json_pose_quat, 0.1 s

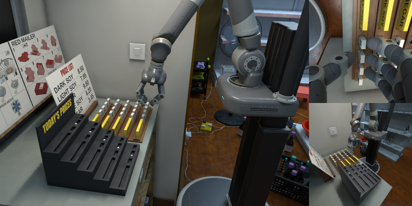R 492 -2 989, 17 -2 -98, 98 -13 18, 16, tips 0 -21 176, 30 19 178, 0 19 178, -30 19 178. Base. Camera 478 1088 1541, -1 -89 -46, -100 -1 4
{"arm": {"position": [0.492, -0.002, 0.989], "rotation": [0.067, 0.750, 0.656, 0.058], "gripper": 0.016, "thumb": [0.000, -0.021, 0.176], "index": [0.030, 0.019, 0.178], "middle": [0.000, 0.019, 0.178], "ring": [-0.030, 0.019, 0.178]}, "base": [0.000, 0.000, 0.000]}

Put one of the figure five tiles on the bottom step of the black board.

{"arm": {"position": [0.501, -0.004, 0.973], "gripper": 0.017}}
